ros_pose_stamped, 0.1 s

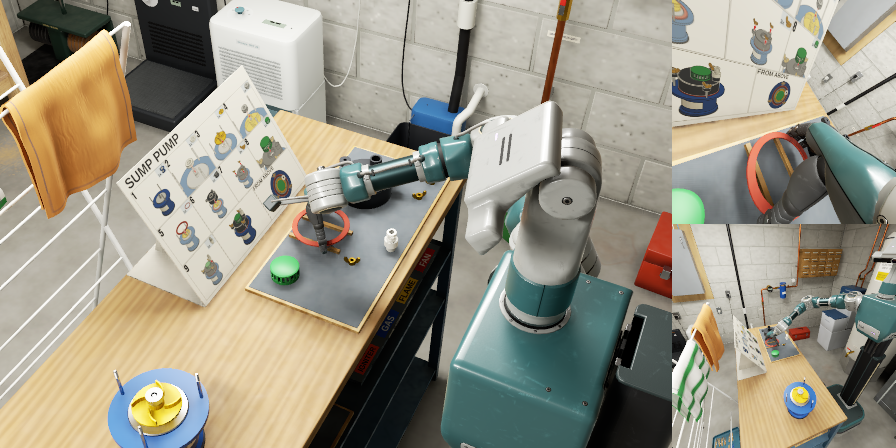R 560 -413 38, -4 -5 -100, 58 -81 2, 96, tips 15 -18 120, 21 112 121, 4 112 122, -13 108 121, -28 102 103. Base. Camera -16 620 1194, 33 -64 -70, -89 -45 -1
pose: {position: {x: 0.5598, y: -0.4131, z: 0.0384}, orientation: {x: 0.951, y: 0.306, z: -0.027, w: 0.019}}
gripper: {position: 0.0960}
thumb: {thumb_x: 0.0153, thumb_y: -0.0175, thumb_z: 0.1200}
index: {index_x: 0.0210, index_y: 0.1122, index_z: 0.1209}
middle: {middle_x: 0.0041, middle_y: 0.1122, middle_z: 0.1224}
ring: {ring_x: -0.0126, ring_y: 0.1081, ring_z: 0.1211}
little: {little_x: -0.0276, little_y: 0.1023, little_z: 0.1033}
base: {forward: 0.0000, left: 0.0000, turn_left: 0.000}

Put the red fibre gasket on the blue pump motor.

pose: {position: {x: 0.5601, y: -0.4132, z: 0.0384}, orientation: {x: 0.951, y: 0.306, z: -0.026, w: 0.019}}
thumb: {thumb_x: 0.0143, thumb_y: -0.0130, thumb_z: 0.1206}
index: {index_x: 0.0200, index_y: 0.1062, index_z: 0.1229}
middle: {middle_x: 0.0042, middle_y: 0.1094, middle_z: 0.1229}
ring: {ring_x: -0.0123, ring_y: 0.1056, ring_z: 0.1219}
little: {little_x: -0.0279, little_y: 0.1048, little_z: 0.1021}
base: {forward: 0.0000, left: 0.0001, turn_left: 0.000}
